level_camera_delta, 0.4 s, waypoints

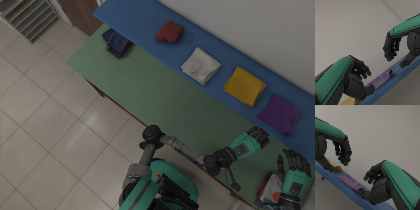R 476 717 2, 22 56 80, 15 -83 54, 25, tips 15 27 124, 21 67 126, 4 66 126, -12 67 121, -28 69 109. L 392 716 64, 72 56 41, -49 83 -28, 24, tips 15 -27 124, 21 -66 125, 4 -66 126, -12 -67 121, -27 -69 110. Base. Camera 1219, 0 96 27, 100 0 0

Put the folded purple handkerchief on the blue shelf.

R496496494499500500501t500500500m500500499r500499501l500500500 L495496495500500501501t500500500i500500500m500499500r500500500l500500500
